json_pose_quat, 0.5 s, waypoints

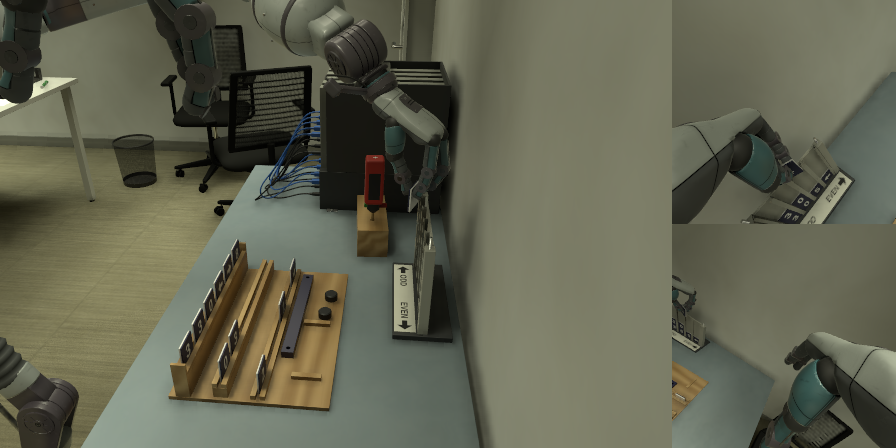R 605 -338 1340, 0 0 -100, 100 0 0, 119, tips 21 -14 152, 30 130 154, 6 130 155. L 874 150 1048, 4 -1 -100, -94 35 -4, 0, tips 21 -47 153, 30 -67 155, 5 -68 154. Base. Camera 808 -720 1433, -7 88 -47, 100 8 0
{"right": {"position": [0.605, -0.338, 1.340], "rotation": [0.001, 0.707, 0.707, -0.002], "gripper": 0.119, "thumb": [0.021, -0.014, 0.152], "index": [0.030, 0.130, 0.154], "middle": [0.006, 0.130, 0.155]}, "left": {"position": [0.874, 0.150, 1.048], "rotation": [0.016, -0.569, 0.822, -0.016], "gripper": 0.000, "thumb": [0.021, -0.047, 0.153], "index": [0.030, -0.067, 0.155], "middle": [0.005, -0.068, 0.154]}, "base": [0.000, 0.000, 0.000]}

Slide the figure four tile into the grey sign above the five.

{"right": {"position": [0.605, -0.339, 1.340], "rotation": [0.001, 0.707, 0.707, -0.001]}, "left": {"position": [0.901, 0.148, 1.036], "rotation": [0.020, -0.696, 0.718, -0.015], "thumb": [0.023, -0.062, 0.148], "index": [0.029, -0.058, 0.152], "middle": [0.006, -0.063, 0.151]}}
